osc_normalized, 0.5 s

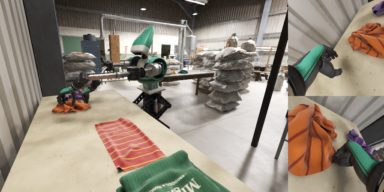R 615 -76 836, 3 -1 -100, 81 -58 3, 0, tips 14 40 126, 21 49 125, 4 48 126, -12 47 122, -28 49 109. L 756 205 942, 14 -10 -99, -80 57 -17, 46, tips 15 -16 124, 21 -77 126, 4 -77 125, -13 -77 122, -28 -79 109. Base. Camera 755 1227 1268, -47 -83 -29, -87 49 1

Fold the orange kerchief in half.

[0.000, 0.000, 0.000, 0.000, 0.000, 0.000, 1.00, 0.028, 0.216, -0.139, -0.019, -0.127, -0.071, 0.005, -0.065, -0.039, 0.000, 0.000, 0.000, 0.000, 0.000, 0.000, 0.000, 0.000, 0.000, 0.000, 0.000, 0.000, 0.05, 0.000, 0.000, 0.000, 0.000, 0.000, 0.000, 0.000, 0.000, 0.000, 0.000, 0.000, 0.000, 0.000, 0.000, 0.000, 0.000, 0.000, 0.000]
